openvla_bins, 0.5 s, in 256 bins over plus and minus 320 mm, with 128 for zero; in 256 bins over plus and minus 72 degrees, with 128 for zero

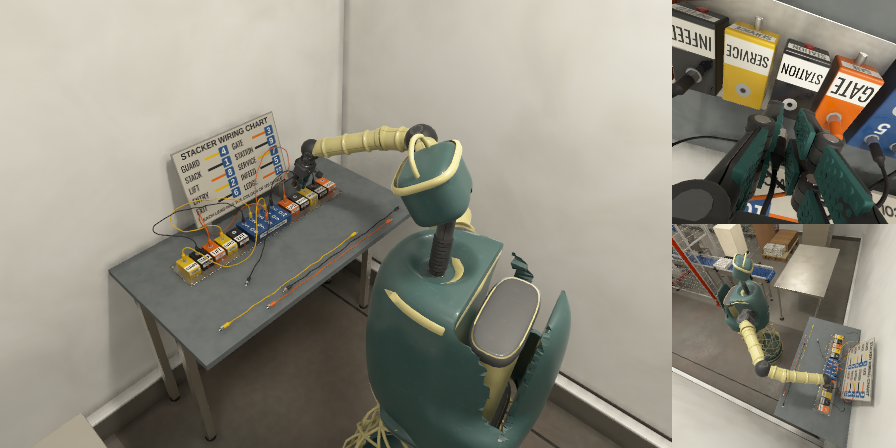R -166 -178 2185, -29 55 78, -67 47 -57, 14. Base. Camera 2212, 1 -78 -63

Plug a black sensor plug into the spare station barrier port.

126 139 136 128 128 128 16 128 128 128
